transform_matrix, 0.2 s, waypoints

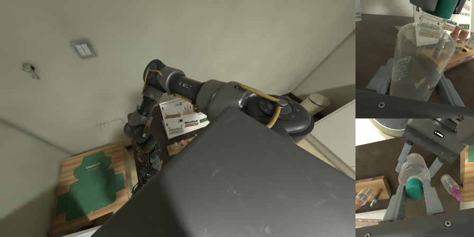R 361 -100 164, 0 1 -100, 35 94 1, 27. L 366 -108 64, 47 -86 -22, -88 -48 0, 62. Base. Head -44 54. Camera 102 -51 864, 42 -41 -81, -70 -72 0
right matrix: -0.935 0.354 0.003 0.361 0.354 0.935 0.008 -0.100 0.000 0.009 -1.000 0.164; gripper: 0.027
left matrix: 0.105 -0.879 0.465 0.366 -0.194 -0.477 -0.857 -0.108 0.975 0.000 -0.220 0.064; gripper: 0.062
base: 0.000 0.000 0.000
head: -0.771 0.950

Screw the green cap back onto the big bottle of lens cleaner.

right matrix: -0.935 0.354 0.000 0.362 0.354 0.935 0.008 -0.102 0.003 0.007 -1.000 0.164; gripper: 0.017
left matrix: 0.109 -0.878 0.466 0.366 -0.194 -0.478 -0.857 -0.108 0.975 0.003 -0.222 0.064; gripper: 0.052
head: -0.768 0.949
